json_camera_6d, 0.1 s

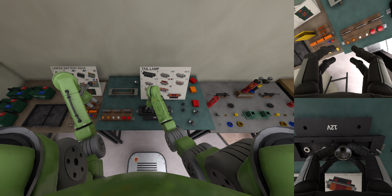R 40 96 868, -1 54 84, -100 1 -1, 21, tips 19 -18 146, 18 19 145, -18 20 145, -18 -19 145. L -366 35 659, -7 42 90, 90 42 -13, 40, tips 18 28 146, 18 -28 146, -18 -28 146, -18 28 146. Base. Head 0 57. Camera 821, 0 -54 -84
{"right": {"position": [0.040, 0.096, 0.868], "rotation": [0.013, 0.839, -0.544, -1.000, 0.008, -0.012], "gripper": 0.021, "thumb": [0.019, -0.018, 0.146], "index": [0.018, 0.019, 0.145], "middle": [-0.018, 0.020, 0.145], "ring": [-0.018, -0.019, 0.145]}, "left": {"position": [-0.366, 0.035, 0.659], "rotation": [0.433, -0.804, 0.407, 0.899, 0.418, -0.130], "gripper": 0.040, "thumb": [0.018, 0.028, 0.146], "index": [0.018, -0.028, 0.146], "middle": [-0.018, -0.028, 0.146], "ring": [-0.018, 0.028, 0.146]}, "base": [0.000, 0.000, 0.000], "head": [-0.001, 0.993]}

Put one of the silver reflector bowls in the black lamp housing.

{"right": {"position": [0.039, 0.098, 0.873], "rotation": [0.012, 0.839, -0.543, -1.000, 0.008, -0.010], "gripper": 0.006, "thumb": [0.017, -0.008, 0.142], "index": [0.021, 0.006, 0.141], "middle": [-0.015, 0.006, 0.140], "ring": [-0.015, -0.007, 0.141]}, "left": {"position": [-0.366, 0.035, 0.660], "rotation": [0.433, -0.804, 0.408, 0.899, 0.419, -0.129], "gripper": 0.040, "thumb": [0.018, 0.028, 0.147], "index": [0.018, -0.028, 0.146], "middle": [-0.018, -0.028, 0.146], "ring": [-0.018, 0.028, 0.146]}, "base": [0.000, 0.000, 0.000], "head": [0.000, 0.991]}
